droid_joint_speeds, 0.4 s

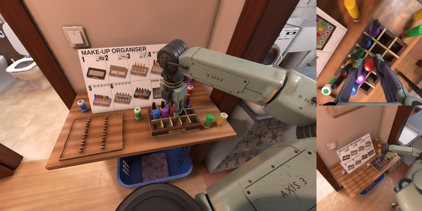R joints 73 111 -72 124 -71 94 97, 614 -59 87, 10 -10 -99, -68 -73 0, 31. Torso joints 542. Base. Camera 238 1 475, 72 1 -70, 1 -100 0

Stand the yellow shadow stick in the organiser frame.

[0.00, 0.07, 0.12, -0.11, 0.12, 0.09, -0.06, 0.69, 0.000, 0.000, 0.000, 0.000]
